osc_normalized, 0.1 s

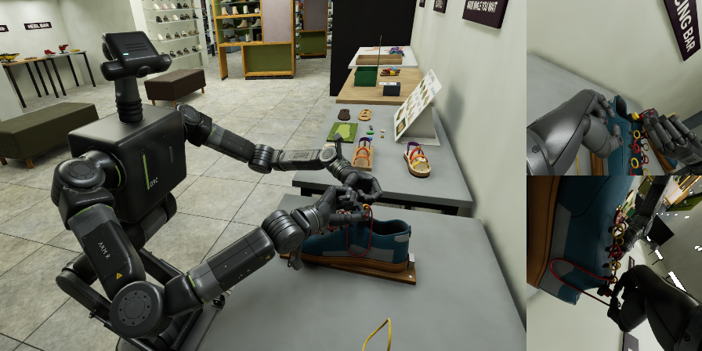R 678 -20 176, 97 24 1, -24 97 -4, 0, tips 17 39 106, 19 53 108, 7 44 69, -10 41 61, -22 40 55. L 659 77 138, -1 -98 -17, -100 1 0, 5, tips 18 -32 107, 18 -61 108, 6 -43 74, -10 -40 66, -22 -39 59. Base. Camera 668 -660 607, -31 82 -47, 94 32 -6

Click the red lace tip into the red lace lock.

[0.001, 0.006, 0.006, 0.000, 0.000, 0.000, 0.99, 0.000, 0.000, 0.000, 0.000, 0.000, 0.000, 0.000, 0.000, 0.000, 0.000, 0.000, 0.000, 0.000, 0.000, 0.000, 0.000, 0.000, 0.000, 0.000, 0.000, 0.000, 0.90, 0.000, 0.000, 0.000, 0.000, 0.000, 0.000, 0.000, 0.000, 0.000, 0.000, 0.000, 0.000, 0.000, 0.000, 0.000, 0.000, 0.000, 0.000]
